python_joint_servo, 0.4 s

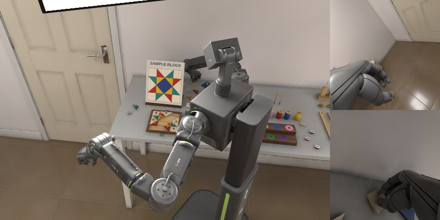R joints 83 53 -116 62 -116 73 -63, 536 -534 22, 0 0 -100, -8 -100 0, 5, tips 13 31 104, 20 50 106, 5 48 105, -8 34 53, -18 33 48. L joints 106 114 -91 118 80 -69 17, 360 519 248, 1 0 -100, -98 -21 -1, 17, tips 13 -25 104, 20 -54 105, 5 -54 105, -8 -33 56, -18 -33 50. Torso joints 768. Base. Camera -379 920 1200, 48 -59 -65, -78 -63 -1
right.servo_j([1.443, 0.925, -2.021, 1.084, -2.028, 1.269, -1.096])
right.gripper.move(0.005)
right.move_thumb(0.013, 0.031, 0.104)
right.move_index(0.020, 0.050, 0.106)
right.move_middle(0.005, 0.048, 0.105)
right.move_ring(-0.008, 0.034, 0.053)
right.move_little(-0.018, 0.033, 0.048)
left.servo_j([1.847, 1.988, -1.595, 2.059, 1.397, -1.197, 0.295])
left.gripper.move(0.017)
left.move_thumb(0.013, -0.025, 0.104)
left.move_index(0.020, -0.054, 0.105)
left.move_middle(0.005, -0.054, 0.105)
left.move_ring(-0.008, -0.033, 0.056)
left.move_little(-0.018, -0.033, 0.050)
torso.move(0.768)
base.move(0.000, 0.000, 0.000)

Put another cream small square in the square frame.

right.servo_j([1.486, 0.957, -2.018, 1.136, -2.036, 1.307, -1.105])
right.gripper.move(0.000)
right.move_thumb(0.013, 0.035, 0.103)
right.move_index(0.019, 0.047, 0.105)
right.move_middle(0.005, 0.045, 0.104)
right.move_ring(-0.008, 0.034, 0.052)
right.move_little(-0.018, 0.034, 0.046)
left.move_thumb(0.013, -0.024, 0.105)
left.move_index(0.019, -0.055, 0.105)
